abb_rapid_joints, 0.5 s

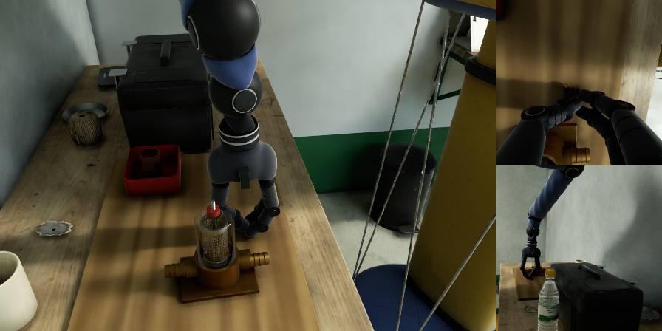R joints 86 15 -121 100 -61 -5 14, 642 0 35, -7 -3 -100, -93 36 6, 0, tips 0 -8 175, 15 7 177, -15 4 176. Torso joints 924. Camera 892 490 531, -38 -74 -56, -88 47 -1
MoveAbsJ [86.4,15.2,-120.7,99.6,-61.4,-4.9,14.3], vmax, fine, tool0;
g_MoveTo 0.0;
Set_thumb [0.0,-7.5,174.7];
Set_index [15.2,7.0,177.3];
Set_middle [-15.2,4.0,175.7];
Set_torso [923.5];

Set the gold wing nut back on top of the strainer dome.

MoveAbsJ [90.8,16.5,-118.3,103.8,-64.4,-2.2,17.0], vmax, fine, tool0;
g_MoveTo 0.6;
Set_thumb [0.0,1.7,169.7];
Set_index [15.2,-3.9,172.3];
Set_middle [-15.2,-1.8,173.0];
Set_torso [924.5];
